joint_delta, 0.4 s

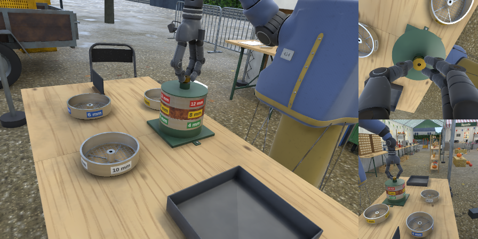R joints 137 20 -124 115 -57 34 -22, 656 -35 215, -1 1 -100, -92 -40 1, 21, tips 0 -23 176, 15 23 177, -15 19 177. Torso joints 508. Camera 1049 621 445, -45 -76 -46, -88 46 9

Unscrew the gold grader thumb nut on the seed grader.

R532479452504555513053485t500521492i500484495m500490497 T501
